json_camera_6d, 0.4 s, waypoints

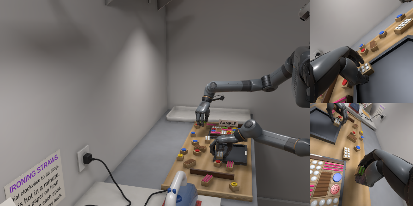R 305 127 1877, 3 97 26, -66 21 -72, 27, tips 17 26 123, 26 69 124, 6 70 124, -14 42 56. L 333 263 1553, -24 91 33, 93 31 -19, 40, tips 18 -17 123, 26 -74 125, 6 -73 124, -13 -42 56. Base. Camera 709, -3 -97 -26
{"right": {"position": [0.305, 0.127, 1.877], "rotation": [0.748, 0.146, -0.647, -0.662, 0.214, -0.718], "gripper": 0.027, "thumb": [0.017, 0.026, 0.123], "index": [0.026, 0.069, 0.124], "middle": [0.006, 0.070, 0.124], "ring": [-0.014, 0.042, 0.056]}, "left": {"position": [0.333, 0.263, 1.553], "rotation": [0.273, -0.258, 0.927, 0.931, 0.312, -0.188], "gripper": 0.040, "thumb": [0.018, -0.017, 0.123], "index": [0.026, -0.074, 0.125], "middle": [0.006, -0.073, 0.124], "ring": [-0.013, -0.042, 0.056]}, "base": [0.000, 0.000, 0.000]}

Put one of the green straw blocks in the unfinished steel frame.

{"right": {"position": [0.304, 0.127, 1.877], "rotation": [0.749, 0.145, -0.647, -0.662, 0.215, -0.718], "gripper": 0.012, "thumb": [0.017, 0.034, 0.121], "index": [0.026, 0.064, 0.123], "middle": [0.006, 0.065, 0.122], "ring": [-0.013, 0.042, 0.057]}, "left": {"position": [0.337, 0.258, 1.552], "rotation": [0.271, -0.256, 0.928, 0.930, 0.319, -0.184], "gripper": 0.035, "thumb": [0.020, -0.022, 0.123], "index": [0.026, -0.074, 0.125], "middle": [0.006, -0.073, 0.124], "ring": [-0.013, -0.042, 0.056]}, "base": [0.000, 0.000, 0.000]}
